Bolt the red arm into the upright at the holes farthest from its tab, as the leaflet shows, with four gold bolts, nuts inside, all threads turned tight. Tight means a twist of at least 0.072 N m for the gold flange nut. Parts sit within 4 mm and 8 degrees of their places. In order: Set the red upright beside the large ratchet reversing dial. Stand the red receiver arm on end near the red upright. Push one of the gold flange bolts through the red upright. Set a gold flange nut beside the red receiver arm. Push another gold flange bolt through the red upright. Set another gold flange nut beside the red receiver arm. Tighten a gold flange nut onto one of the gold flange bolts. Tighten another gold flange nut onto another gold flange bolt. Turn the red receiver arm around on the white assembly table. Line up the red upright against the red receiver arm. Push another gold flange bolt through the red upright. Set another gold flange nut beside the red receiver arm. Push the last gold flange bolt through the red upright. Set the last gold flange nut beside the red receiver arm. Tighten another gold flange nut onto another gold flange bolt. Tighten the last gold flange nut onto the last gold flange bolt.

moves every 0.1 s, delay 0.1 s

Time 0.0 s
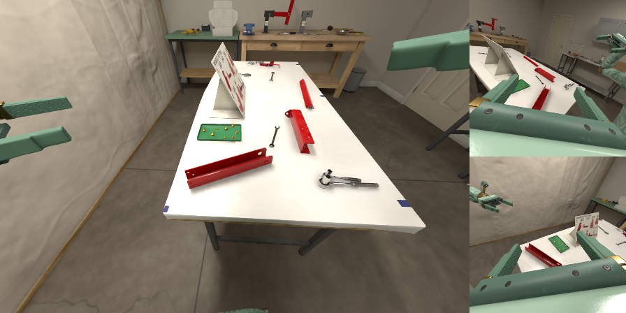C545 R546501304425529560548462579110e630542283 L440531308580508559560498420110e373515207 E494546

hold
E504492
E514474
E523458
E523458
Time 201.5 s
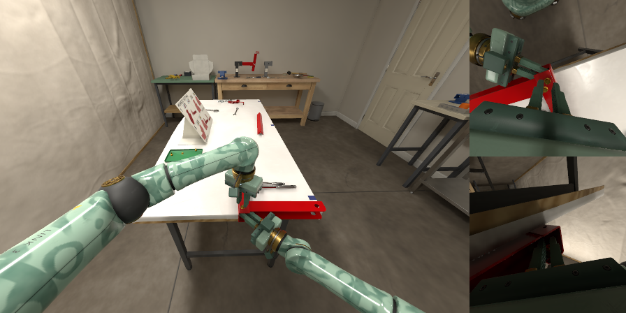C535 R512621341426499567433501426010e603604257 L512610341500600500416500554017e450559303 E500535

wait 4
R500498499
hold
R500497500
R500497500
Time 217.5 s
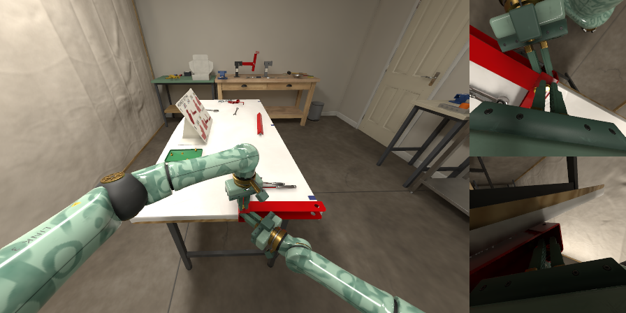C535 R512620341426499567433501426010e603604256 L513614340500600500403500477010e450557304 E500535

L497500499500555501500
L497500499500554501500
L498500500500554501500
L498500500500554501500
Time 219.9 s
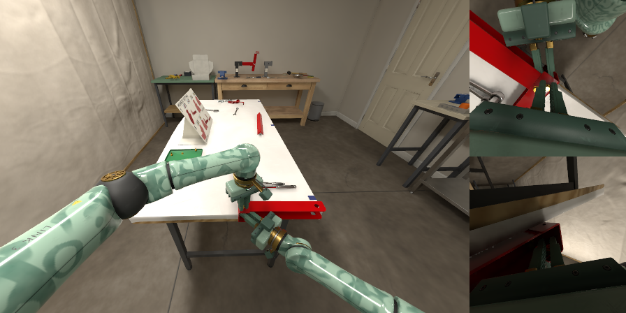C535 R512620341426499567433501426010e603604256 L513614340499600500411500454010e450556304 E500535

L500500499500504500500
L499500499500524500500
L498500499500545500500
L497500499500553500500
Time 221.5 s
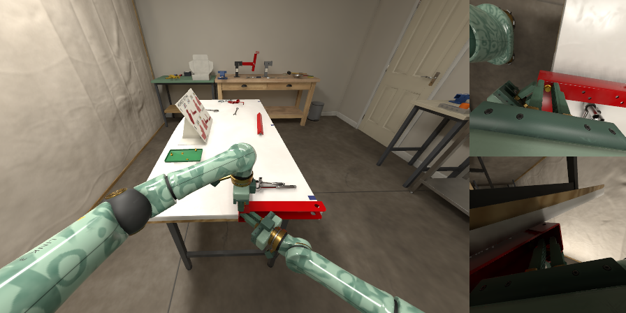C535 R512620341426499567433501426010e603604256 L511614341500600500504500600017e450566301 E500535

L500499498500456500500
L501499497499447500500
L502499497499446500500
L502499498500445500500
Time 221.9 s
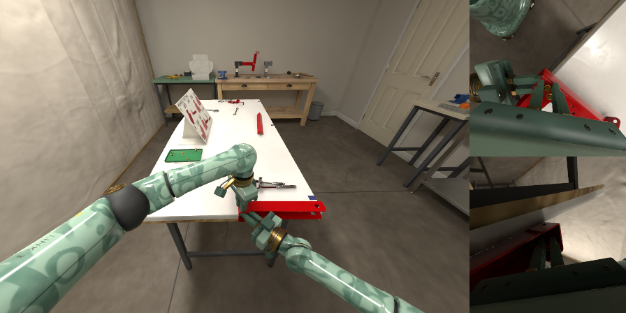C535 R512620341426499567433501426010e603604256 L511614340500600500442500582017e449563302 E500535

L502499498500445500500
L502499499499445500500
L502500499499446500500e501495501
L502499500500446500500
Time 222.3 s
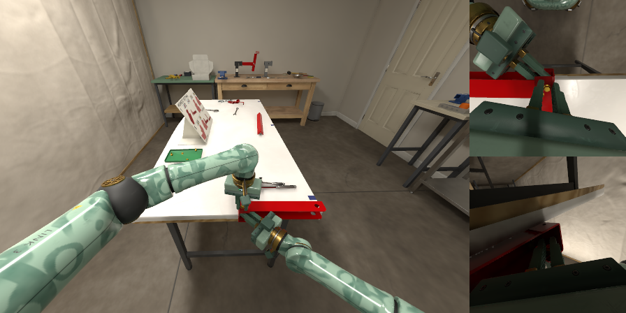C535 R512620341426499567433501426010e603604256 L512614339500600500401500512017e449559303 E500535

L503499500500449500483
L502499500500469500500
L500499499500490499500
hold
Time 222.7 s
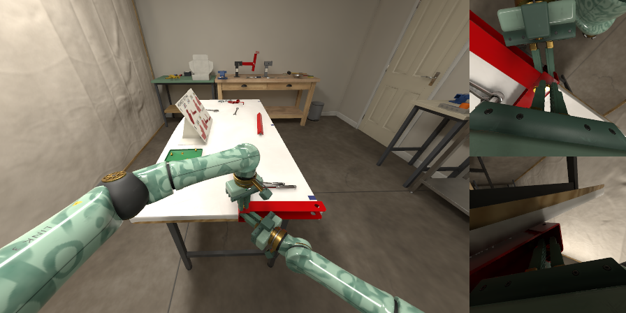C535 R512620341426499567433501426010e603604256 L513614340500600500411500454011e450557304 E500535

hold
hold
L499500499500523501500
L498500499501546501500
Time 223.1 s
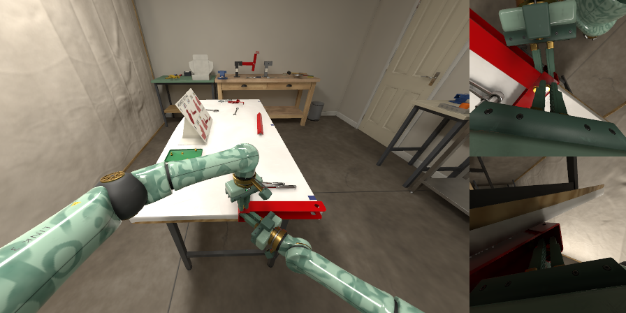C535 R512620341426499567433501426010e603604256 L513614339500600500409500459010e449557304 E500535

L497500499501554500500
L497500499500555500500
L497500500500555501500
L498500500500554501500
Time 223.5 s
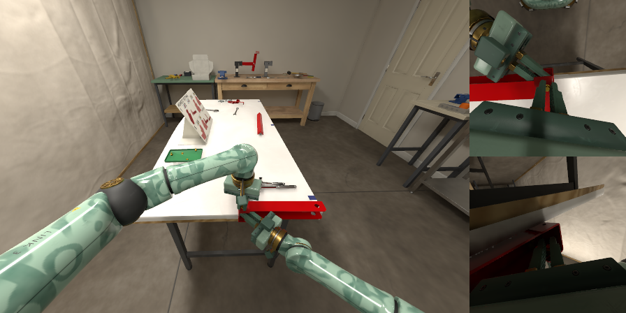C535 R512620341426499567433501426010e603604256 L512614339501600500408500539010e449560303 E500535

L498500501500554501500
L498500501500554500500
L499500501500555500500
L500500501500551501510
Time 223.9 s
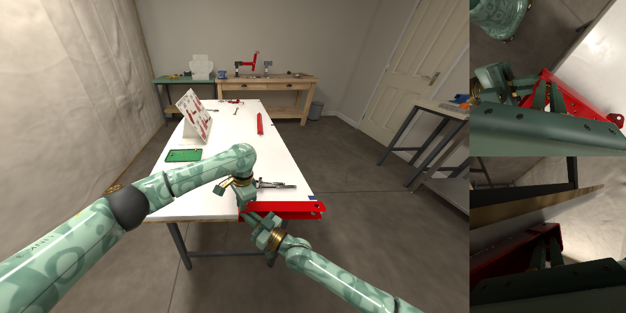C535 R512620341426499567433501426010e603604256 L511614340501600500467500594010e449563302 E500535

L500500500500531501507
L500500500500511500500
hold
L500499499500496500500
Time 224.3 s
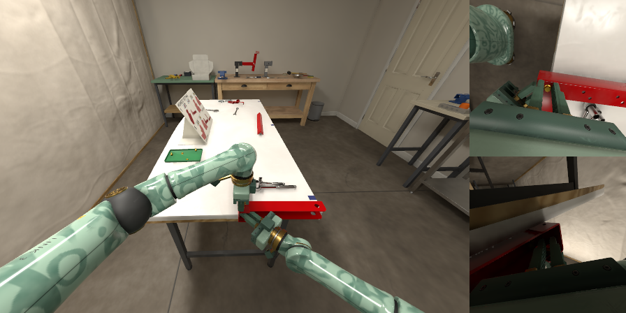C535 R512620341426499567433501426010e603604256 L511614341500600500505500600017e450565302 E500535

L500499498500476500500e499500500
L500499498500456500500
L501500497500447500500
L501499497500445500500
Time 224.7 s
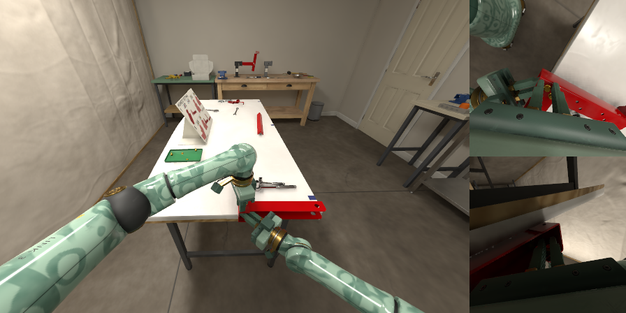C535 R512620341426499567433501426010e603604256 L511614340500600500461500592017e450565302 E500535

L502499498500445500500
L502499499499445500500
L502499499499445499500
L503499499500446500500
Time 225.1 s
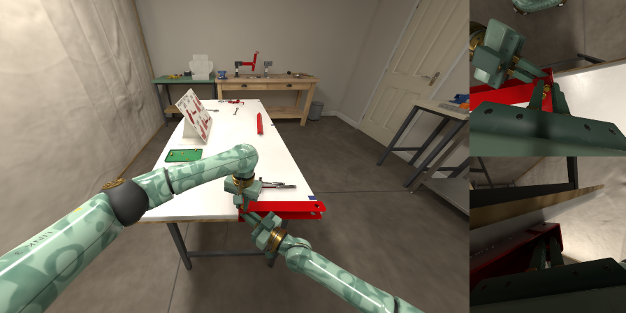C535 R512620341426499567433501426010e603604256 L512614339500600500405500532017e449561303 E500535

L502499499500446500500
L502499499500450499483
L501499500500469500500
L500500500500489500500
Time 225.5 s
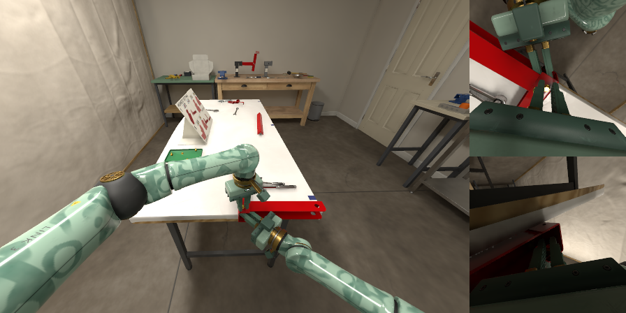C535 R512620341426499567433501426010e603604256 L513614339500600500409500458010e449557304 E500535

L500500500
L500500500500504500500
L499500499500524500500
L498500499500544500500
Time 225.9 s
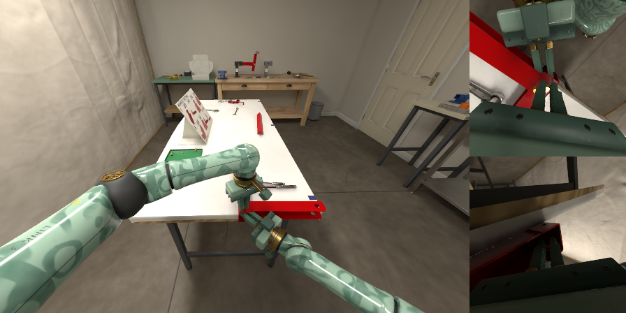C535 R512620341426499567433501426010e603604256 L513614339500600500408500460010e450556304 E500535

L497500499500553500500e499512497
L497500500500555500500
L498500500500554501500
L498500501500554501500
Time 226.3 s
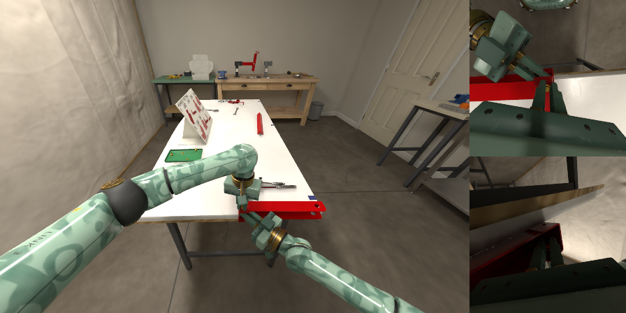C535 R512620341426499567433500426010e603604256 L512614339500600500408500539010e449561303 E500535

L498500501500555500500
L499500501500555500500
L499501502500555500500
L500501501500550500510
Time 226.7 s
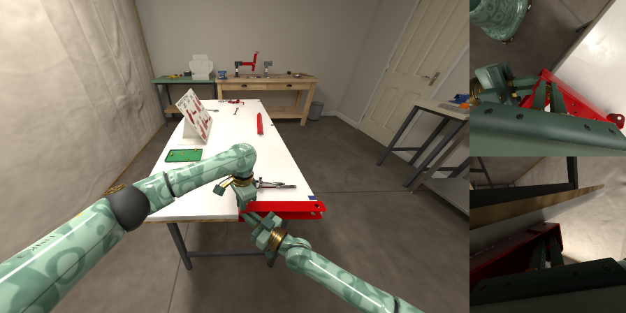C535 R512620341426499567433501426010e603604256 L511614340500600500467500594010e450564302 E500535

L500500500501531500507
hold
hold
L500500499500496500500
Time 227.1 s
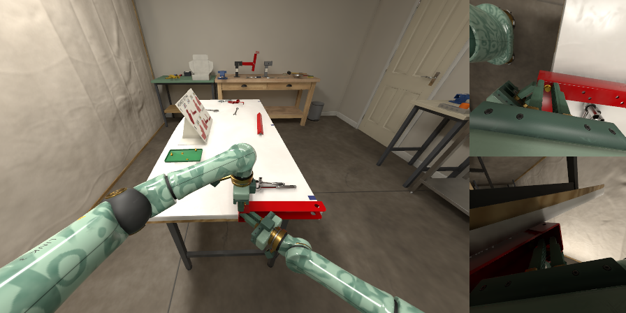C535 R512620341426499567433501426010e603604256 L511614341500600500505500600017e450565301 E500535

L500500499500477500500
L500500498500456500500
L501499497499447500500
L502499497499446500500
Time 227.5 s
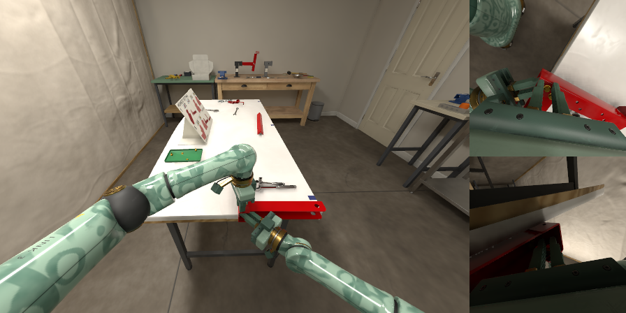C535 R512620341426499567433501426010e603604256 L511615340500600500460500592017e449564302 E500535

L502499498500446500500e500495501
L502499498500446500500
L502499498500445500500
L502499499500445499500
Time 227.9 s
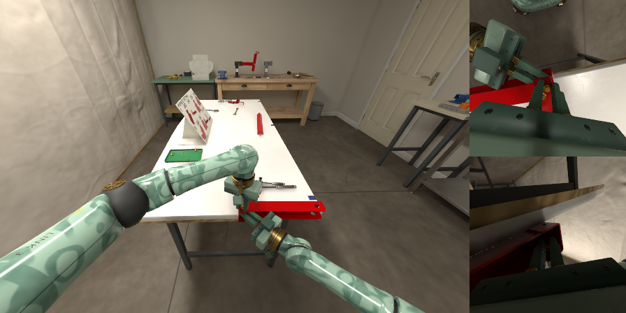C535 R512620341426499567433501426010e603604256 L512615339500600500405499532017e449561303 E500535

L503499500499446499500
L502499501499450500483
L501500500500468500500
hold
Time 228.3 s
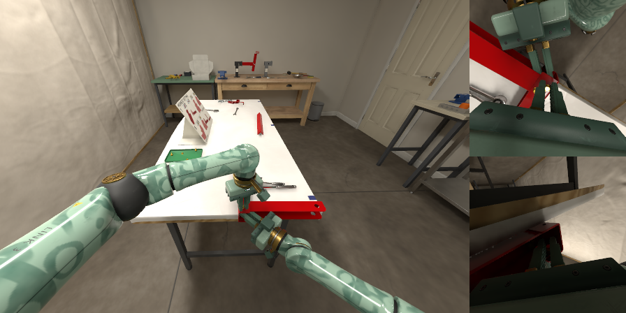C535 R512620341426499567433501426010e603604256 L513615340500600500409500458010e450557304 E500535

hold
hold
hold
L499500499500523500500
L498500499500546500500
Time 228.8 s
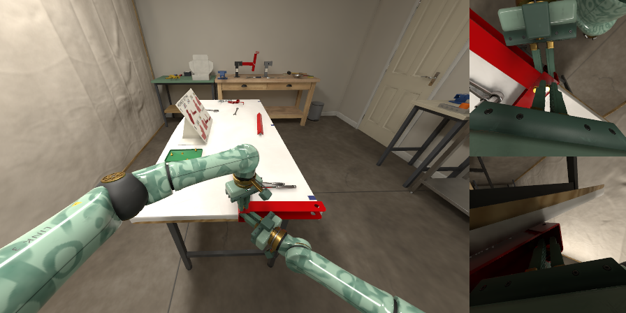C535 R512620341426499567433501426010e603604256 L513615340500600500411500454010e450557304 E500535

L497500499500554500500
L497500499500555501500
L497500500500555501500
L498500500500554500500
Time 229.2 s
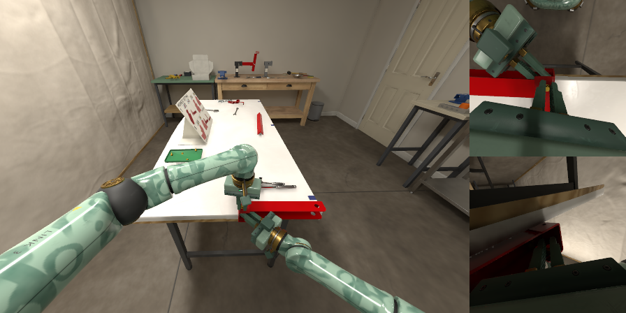C535 R512620341426499567433500426010e603604256 L512615339500600500404500529010e449560303 E500535

L498500501500554500500
L498500501500555501500
L499500501500554501500e504510497
L500500501500551500510
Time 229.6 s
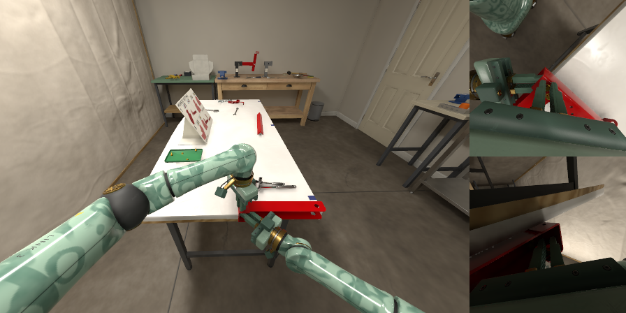C535 R512620341426499567433501426010e603604256 L511615340500600500457500590010e450564302 E500535

L500500500500531500507
L500500500501510500500
hold
L500499499500496500500
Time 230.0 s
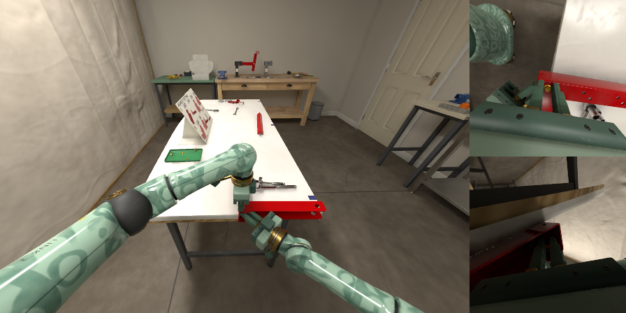C535 R512619341426499567433501426010e603604256 L511615341500600500505500600017e450566301 E500535

L500499498499477500500
L500499498500456500500
L500499497500447500500
L501499497499445500500
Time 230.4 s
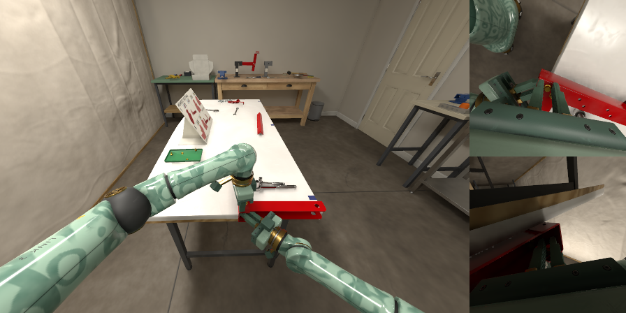C535 R512619341426499567433501426010e603604256 L511614340500600500470500596017e450565302 E500535

L502499498499445500500
L503500498500445500500
L502499499500446500500
L502499499500446500500
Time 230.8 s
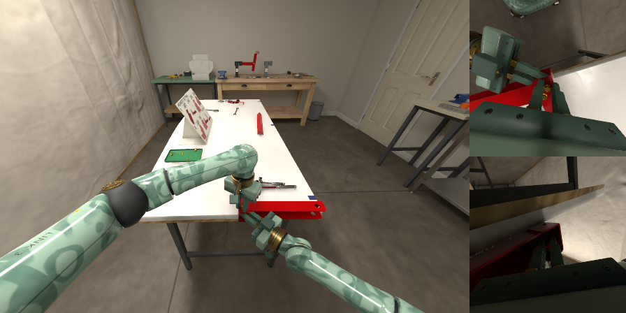C535 R512619341426499567433501426010e603604256 L512615339500600500409500541017e449561303 E500535

L503499500500445500500
L502499500499450499483e502496500
L501499500500469499500
hold
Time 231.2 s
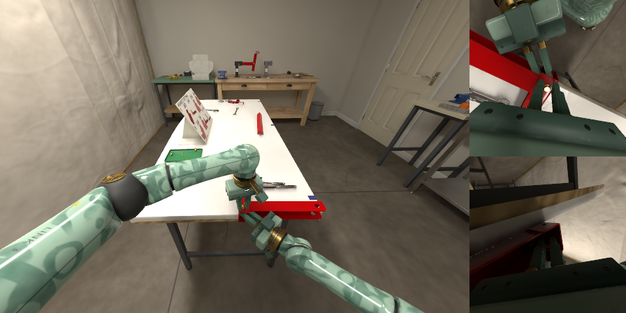C535 R512620341426499567433501426010e603604256 L513615339500600500407500463011e450558304 E500535

L500500499500499500500
L500500499500504500500
L499500499500523500500
L497500499500544500500
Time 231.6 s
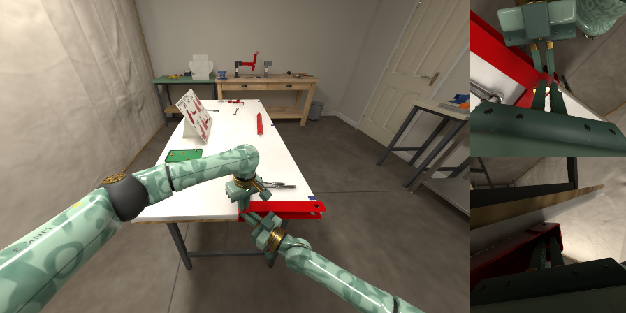C535 R512620341426499567433501426010e603604256 L513615340500600500410500456010e450558304 E500535

L497500499500553501500
L497500500500554501500
L498500500500555501500
L497500500500554500500
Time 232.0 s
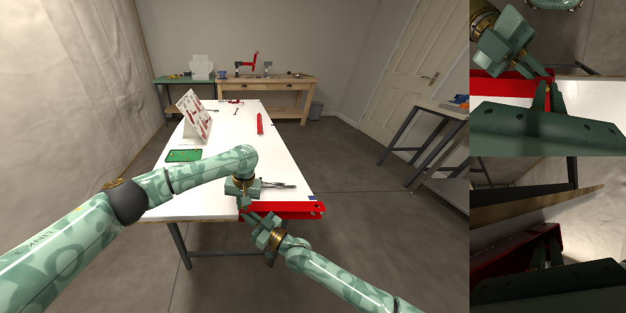C535 R512620341426499567433500426010e603604256 L512615340500600500404500529010e449561303 E500535

L498500501500554500500
L499500501500554501500
L499500501500555501500
L500500501500551500510
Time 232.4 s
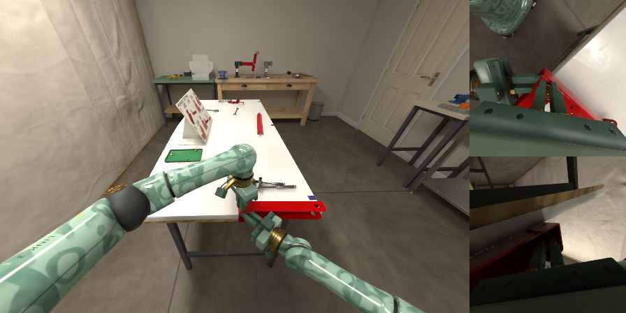C535 R512620341426499567433501426010e603604256 L511615340500600500457500590010e450564302 E500535

L500500500500532500507
hold
hold
L500500500500496500500
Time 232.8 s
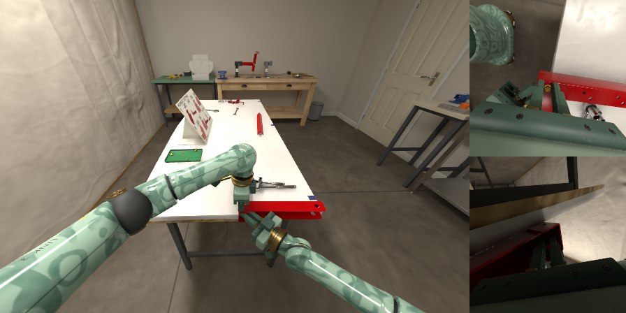C535 R512620341426499567433501426010e603604256 L511615341500600500505500600017e451566301 E500535

L500500499500477500500
L500500498500456500500
L500499497500447500500
L501499497500445500500e498496502
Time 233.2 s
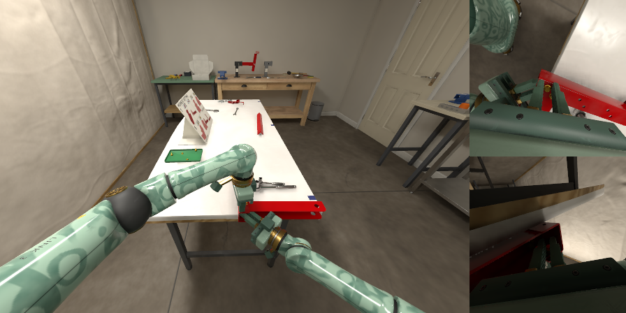C535 R512620341426499567433501426010e603604256 L511615340500600500471500596017e450564302 E500535

L502499498500445500500
L503499498500446500500
L503499498500446500500
L502499499500445499500
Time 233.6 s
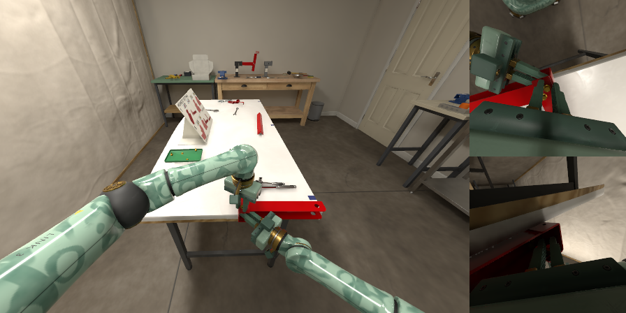C535 R512620341426499567433501426010e603604256 L512615339499600500409499542017e450561303 E500535

L502499500500445499500
L502499500500450500483
L502499500499469500500
L501499500500489499500
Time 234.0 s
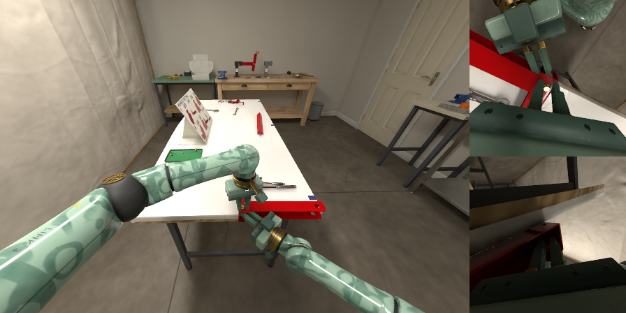C535 R512620341426499567433501426010e603604256 L513615339499600500407500463015e450557304 E500535

hold
L499500499500501500500
hold
hold
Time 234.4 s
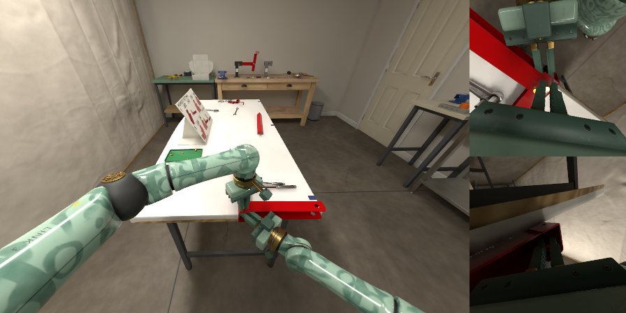C535 R512620341426499567433501426010e603604256 L513615339500600500411500454010e450557304 E500535

L499500499500523500500
L498500499500546500500
L497500499500554500500
L497500499500554501500
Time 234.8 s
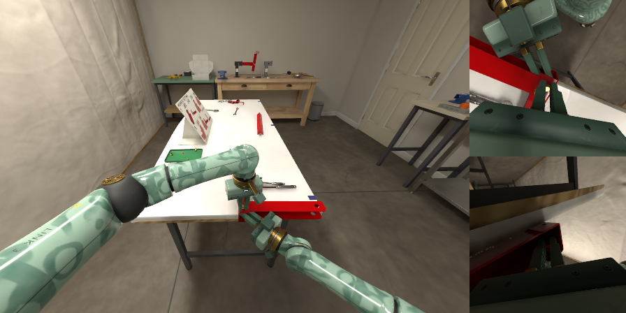C535 R512620341426499567433501426010e603604256 L512615339500600500401500488010e449559304 E500535

L497500500500554501500
L497500500500555500500
L498500501500555500500e502511497
L499500501500554501500
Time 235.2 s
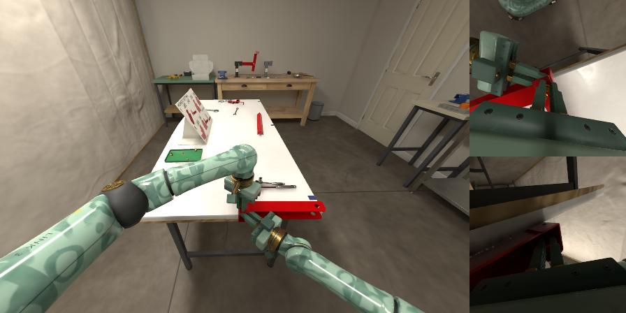C535 R512620341426499567433500426010e603604256 L511615340501600500424500566010e449562303 E500535

L499500501500554501500
L499500501500551500510
L500500500500532500507
hold
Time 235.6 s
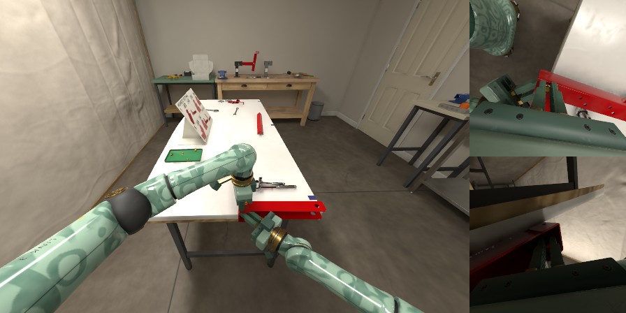C535 R512620341426499567433501426010e603604256 L511615341500600500496500600018e450566301 E500535

hold
L500499500500496500500
L500499499500477500500
L500499497500456500500
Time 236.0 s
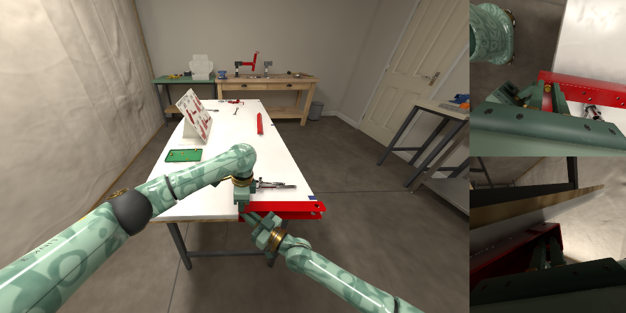C535 R512620341426499567433501426010e603604256 L511615341500600500503500600017e451566301 E500535

L500499497500447500500
L501499497500445500500
L502499498499446500500
L502500499499446500500
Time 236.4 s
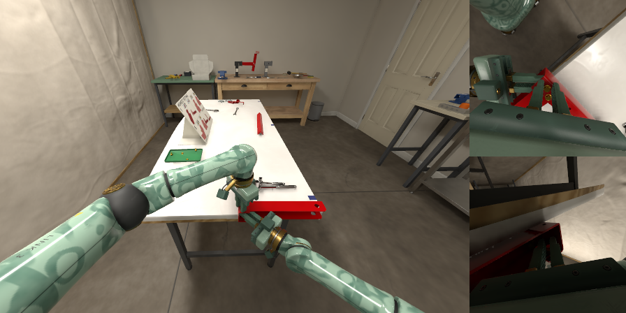C535 R512620341426499567433501426010e603604256 L511615340500600500434500575017e449563302 E500535

L503499499500445500500e501495501
L503499499500445500500
L503499499500446499500
L502499500500450500483
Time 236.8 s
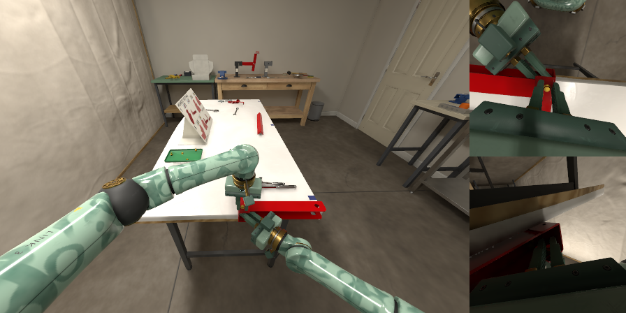C535 R512620341426499567433501426010e603604256 L512615339500600500400500501017e450560303 E500535

L501500500500469500500
L500499500500490499500
hold
L499499499500504500500
